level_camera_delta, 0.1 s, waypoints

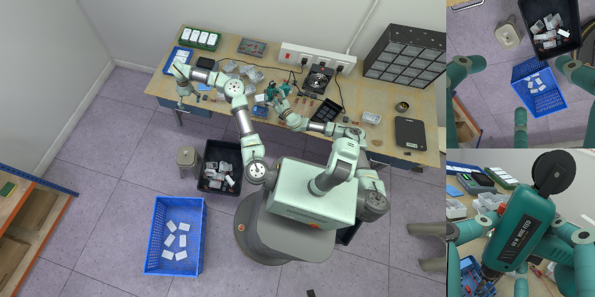R 253 1081 836, -46 7 88, 88 15 45, 60, tips 0 -35 146, 21 22 148, -42 26 146. L -220 1040 766, 0 100 0, 100 0 -2, 88, tips 0 52 147, 45 -26 147, -45 -26 147. Base. Camera 1275, -2 91 41, 100 2 0

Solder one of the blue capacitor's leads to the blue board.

R500504498500500500486t500511497i496486497m505499500 L500500500500501500501t500500500i500500500m500500500 B500500500
